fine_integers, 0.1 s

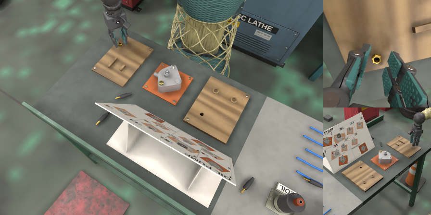R 533 -336 48, 3 -1 -100, 68 -73 3, 32. Camera 1184 45 824, -43 -12 -89, -27 96 0
53294,-33648,4808,28977,11485,342,3201

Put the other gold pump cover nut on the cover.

53190,-33803,3369,29127,11626,-70,3202
